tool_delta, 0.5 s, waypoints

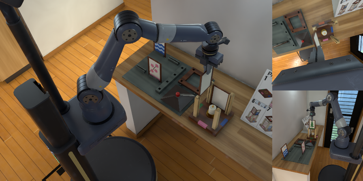R 222 963 863, 1 100 0, 72 -1 -69, 3. Base. Camera 1298, -8 78 63, 99 11 0

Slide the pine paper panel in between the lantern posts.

R499499584501501500497 B500500500
